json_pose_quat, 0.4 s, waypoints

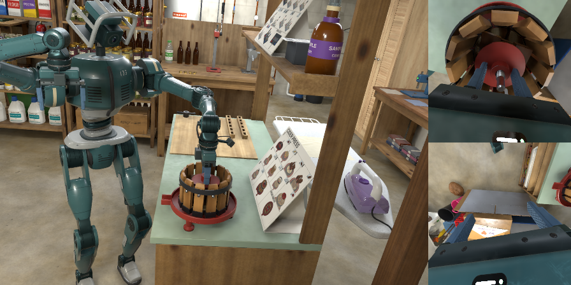R 372 -239 409, 0 0 -100, 26 97 0, 110. L 613 177 166, 1 1 -100, 89 -46 0, 50. Base. Camera 1501 -473 798, -73 55 -41, 57 82 9
{"right": {"position": [0.372, -0.239, 0.409], "rotation": [0.001, -0.130, -0.991, 0.002], "gripper": 0.110}, "left": {"position": [0.613, 0.177, 0.166], "rotation": [0.003, -0.854, -0.521, -0.006], "gripper": 0.050}, "base": [0.000, 0.000, 0.000]}

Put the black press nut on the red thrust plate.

{"left": {"position": [0.613, 0.177, 0.185]}}
